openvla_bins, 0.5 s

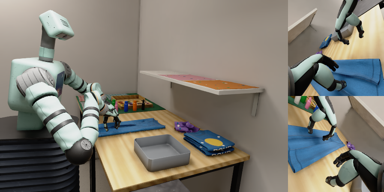R -171 168 1007, 1 97 26, 77 -17 62, 39, tips 12 13 104, 17 65 105, 3 66 105. L -200 139 1131, 3 98 20, -97 -3 25, 40, tips 13 -13 104, 17 -65 105, 3 -65 105. Base. Camera 1242, 4 -98 -22

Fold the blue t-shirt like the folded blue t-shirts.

128 128 128 128 128 128 125 128 128 128 128 128 128 128 128 128 128 128 128 128 128 128 126 128 128 128 128 128 128 128 128 128 107 132 164
